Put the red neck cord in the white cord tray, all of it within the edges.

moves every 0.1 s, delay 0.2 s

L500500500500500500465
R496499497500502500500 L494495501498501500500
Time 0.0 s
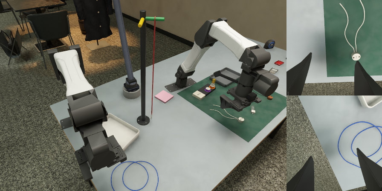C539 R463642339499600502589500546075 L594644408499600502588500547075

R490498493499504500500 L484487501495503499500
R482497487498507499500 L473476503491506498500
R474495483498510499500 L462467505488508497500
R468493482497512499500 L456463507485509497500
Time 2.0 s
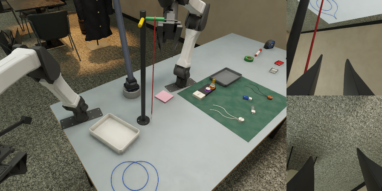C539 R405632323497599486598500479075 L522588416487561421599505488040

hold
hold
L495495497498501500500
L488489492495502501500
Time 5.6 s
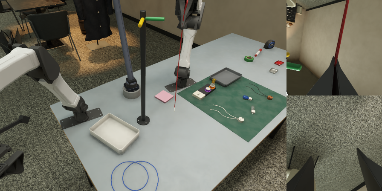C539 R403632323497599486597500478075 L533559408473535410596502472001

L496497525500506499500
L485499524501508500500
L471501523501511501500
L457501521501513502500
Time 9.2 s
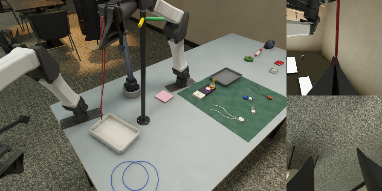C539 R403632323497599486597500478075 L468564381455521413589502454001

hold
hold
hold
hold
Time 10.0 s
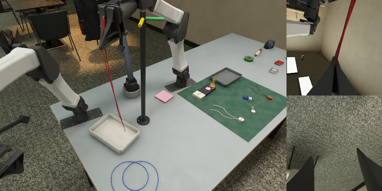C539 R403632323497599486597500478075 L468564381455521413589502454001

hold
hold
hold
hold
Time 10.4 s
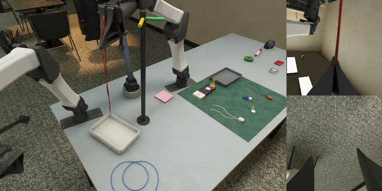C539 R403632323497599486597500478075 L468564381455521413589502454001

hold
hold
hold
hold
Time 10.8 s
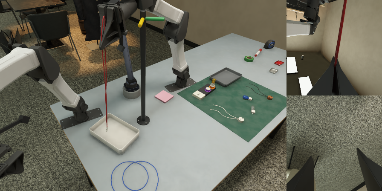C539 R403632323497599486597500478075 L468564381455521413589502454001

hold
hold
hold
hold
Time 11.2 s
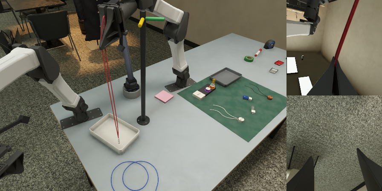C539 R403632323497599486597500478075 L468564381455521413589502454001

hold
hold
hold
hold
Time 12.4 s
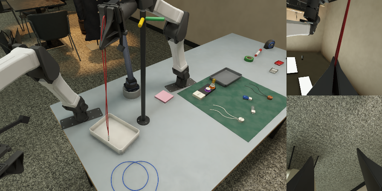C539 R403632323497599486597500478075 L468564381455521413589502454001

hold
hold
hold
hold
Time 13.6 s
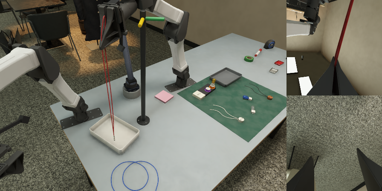C539 R403632323497599486597500478075 L468564381455521413589502454001

hold
hold
hold
hold
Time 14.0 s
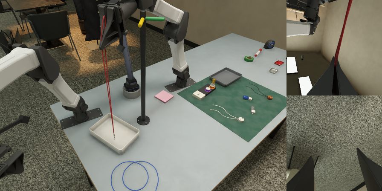C539 R403632323497599486597500478075 L468564381455521413589502454001

hold
hold
hold
hold
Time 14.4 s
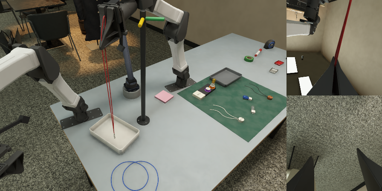C539 R403632323497599486597500478075 L468564381455521413589502454001

hold
hold
hold
hold
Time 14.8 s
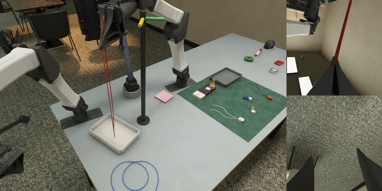C539 R403632323497599486597500478075 L468564381455521413589502454001

hold
hold
hold
hold
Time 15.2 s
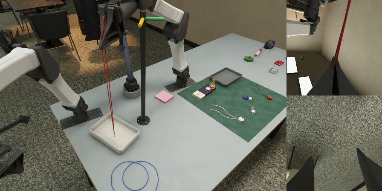C539 R403632323497599486597500478075 L468564381455521413589502454001

hold
hold
hold
hold
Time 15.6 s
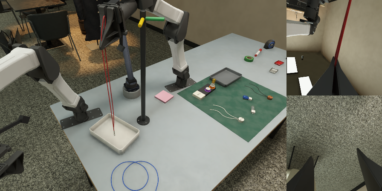C539 R403632323497599486597500478075 L468564381455521413589502454001

hold
hold
hold
hold
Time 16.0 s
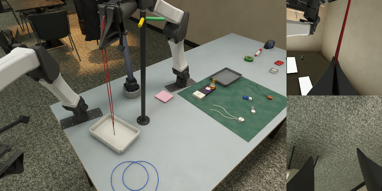C539 R403632323497599486597500478075 L468564381455521413589502454001

hold
hold
hold
hold
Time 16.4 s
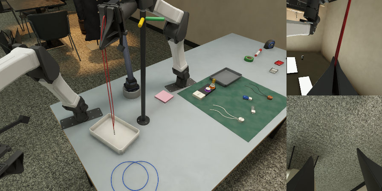C539 R403632323497599486597500478075 L468564381455521413589502454001

hold
hold
hold
hold
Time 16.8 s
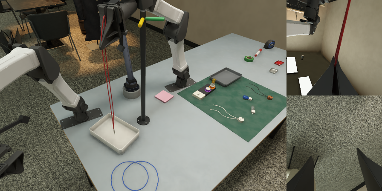C539 R403632323497599486597500478075 L468564381455521413589502454001

hold
hold
hold
hold
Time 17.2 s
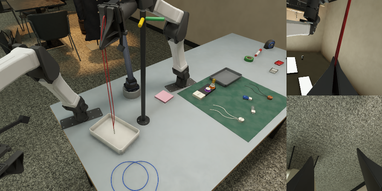C539 R403632323497599486597500478075 L468564381455521413589502454001

hold
hold
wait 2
L501509500503496499500
L501521499506493498500
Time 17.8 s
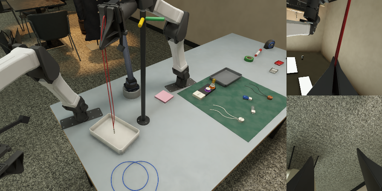C539 R403632323497599486597500478075 L468564381455521413589502454001

L502530498509490497500
L501534499509490497500
L500537500510489497500
L499540500510489497500
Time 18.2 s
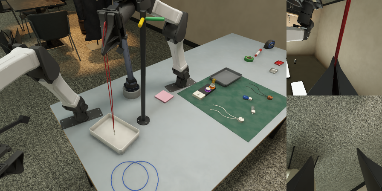C539 R403632323497599486597500478075 L469570381462528412592503462001

L496545502510488497500
L493549505510486498500
L490554508511485498500
L490557508511484498500
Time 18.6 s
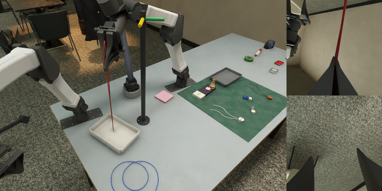C539 R403632323497599486597500478075 L469585381477540411597504476001

L494558505511483499500
L500557501510483500500
L508555497509483501500
L513552494509483501500
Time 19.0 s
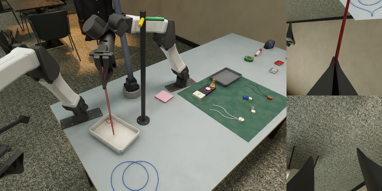C539 R403632323497599486597500478075 L465610383499555416600504502001

L517552492509482503500
L516553491508482505500
L510550496507483508500
L502545500505484512500
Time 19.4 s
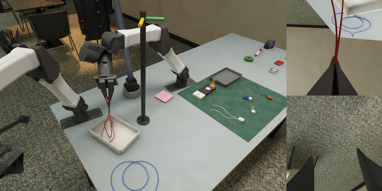C539 R403632323497599486597500478075 L469628381514563424597506523001

L496539502504486515500
L493534504504487516500
L493526504503488517500
L494520503501488517500
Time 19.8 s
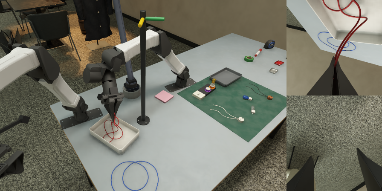C539 R403632323497599486597500478075 L471645381519571433588518544001

L495516503501488518500
L495514503502488518500
L495514505502489518500
L494513506503489517500
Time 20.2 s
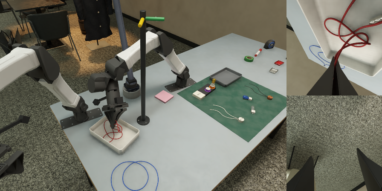C539 R403632323497599486597500478075 L468656383512578438571536560001

L495511506503491515500
L496506503502494511500
L498502502501496506500
L499499500500498503500
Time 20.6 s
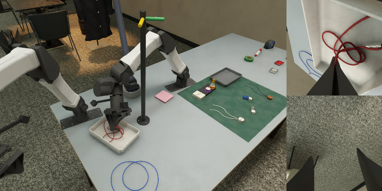C539 R403632323497599486597500478075 L466662385504582442555546570001

hold
hold
hold
L500498500500500501523
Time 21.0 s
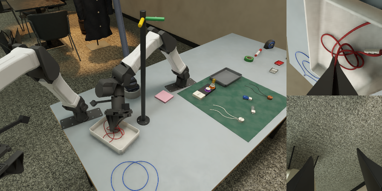C539 R403632323497599486597500478075 L466663385502582443550548572001

hold
hold
L500498500
L501494501499500500500
L502485502499501499500
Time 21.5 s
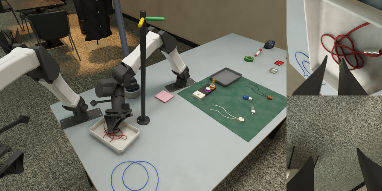C539 R403632323497599486597500478075 L466663385502582443550548572024

L503472504498501499500
L501458507
L499450508
L498450508500500502500
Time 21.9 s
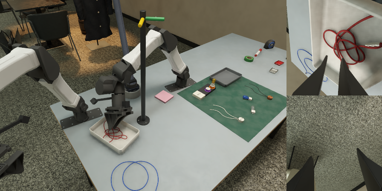C539 R403632323497599486597500478075 L466658386502582443552548571024

L500461506
L501479504
L500491502
hold
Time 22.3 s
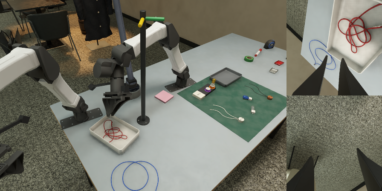C539 R403632323497599486597500478075 L466641389501582442551549570024

hold
hold
hold
hold
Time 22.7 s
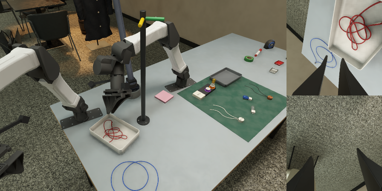C539 R403632323497599486597500478075 L466639389501582443551549571024

hold
hold
hold
hold
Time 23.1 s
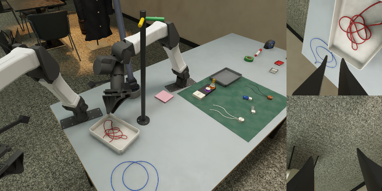C539 R403632323497599486597500478075 L466639389501582443551549571024

hold
hold
hold
hold
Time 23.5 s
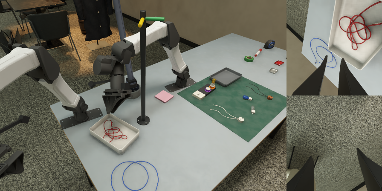C539 R403632323497599486597500478075 L466639389501582443551549571024

done
